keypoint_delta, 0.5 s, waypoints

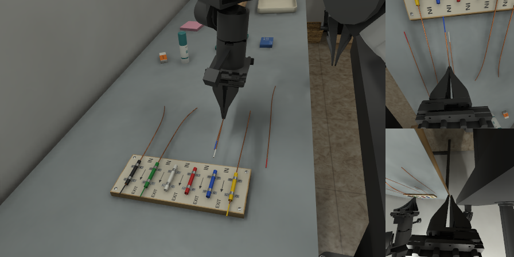R 299 334 642, -29 67 -69, 91 -3 -41, 4. L 30 358 502, -7 100 0, -96 -7 27, 1. Camera 1214, -6 61 79, 100 10 0

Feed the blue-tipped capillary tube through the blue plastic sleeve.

R500500500 L500518487504501498496500501
